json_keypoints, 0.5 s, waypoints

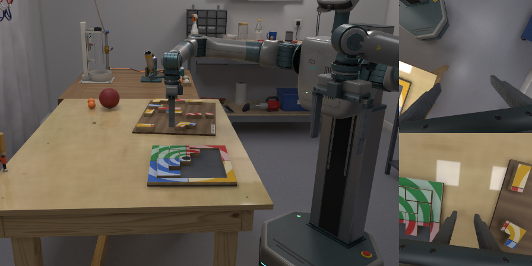R 608 -371 92, 1 0 -100, -54 -84 0, 44. L 603 426 258, 0 0 -100, 0 100 0, 128. Base. Camera 1484 1032 620, -56 -76 -33, -81 58 2
{"right": {"points": [607.0, -371.0, 212.2, 625.0, -344.1, 92.3, 590.2, -397.9, 92.1]}, "left": {"points": [602.8, 426.3, 378.4, 602.5, 500.2, 258.4, 602.6, 352.2, 258.5]}, "base": [0.0, 0.0, 0.000]}

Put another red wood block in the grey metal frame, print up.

{"right": {"points": [505.4, -543.0, 211.3, 522.7, -516.3, 91.3, 487.5, -569.8, 91.4]}, "left": {"points": [602.7, 425.9, 378.8, 602.5, 499.9, 258.8, 602.6, 351.9, 258.8]}}
